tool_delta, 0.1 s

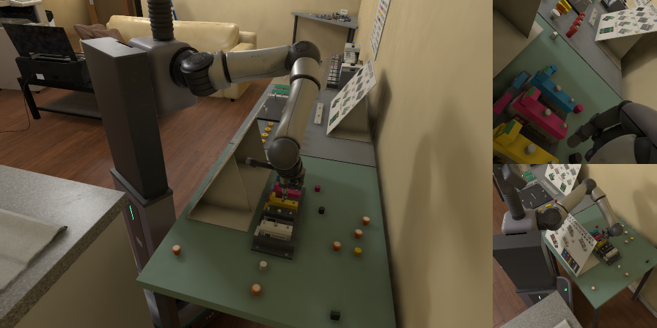R 129 526 651, 0 100 0, 52 0 86, 22, tips 13 16 105, 13 63 105, 6 37 60, -8 34 54. Base. Camera 1465, 1 56 83, 100 -2 0

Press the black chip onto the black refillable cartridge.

R423484509501495534501t500500500i500500500m500499501r500500501 B500500500
